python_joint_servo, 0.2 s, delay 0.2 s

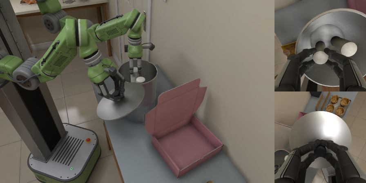R joints -3 -1 71 66 122 146 -121, 592 -168 365, 42 3 -91, -37 -91 -20, 0, tips 20 -5 144, 18 6 145, -18 5 145, -18 -6 145. L joints -8 7 63 47 75 -165 -167, 556 134 257, 0 0 -100, 35 -94 0, 19, tips 19 17 146, 18 -18 146, -18 -21 146, -18 23 146. Torso joints 800. Base. Camera 832 -648 881, -24 69 -68, 95 32 -1
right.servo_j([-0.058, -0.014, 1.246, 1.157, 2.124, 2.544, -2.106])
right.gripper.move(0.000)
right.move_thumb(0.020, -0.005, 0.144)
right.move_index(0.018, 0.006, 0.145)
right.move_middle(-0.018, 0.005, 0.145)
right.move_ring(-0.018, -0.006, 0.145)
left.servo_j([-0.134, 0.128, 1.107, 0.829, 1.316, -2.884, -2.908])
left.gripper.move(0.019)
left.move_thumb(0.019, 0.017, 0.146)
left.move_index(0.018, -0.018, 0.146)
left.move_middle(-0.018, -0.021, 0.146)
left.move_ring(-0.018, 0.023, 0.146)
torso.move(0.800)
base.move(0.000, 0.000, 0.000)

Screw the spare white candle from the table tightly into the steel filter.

right.servo_j([-0.058, -0.018, 1.250, 1.159, 2.122, 2.546, -2.108])
right.move_thumb(0.019, 0.016, 0.131)
right.move_index(0.018, -0.027, 0.122)
right.move_middle(-0.018, -0.028, 0.122)
right.move_ring(-0.018, 0.029, 0.121)
left.servo_j([-0.132, 0.106, 1.178, 0.776, 1.291, -2.852, -2.791])
left.gripper.move(0.025)
left.move_thumb(0.019, 0.020, 0.146)
left.move_index(0.018, -0.021, 0.146)
left.move_middle(-0.018, -0.024, 0.146)
left.move_ring(-0.018, 0.025, 0.146)
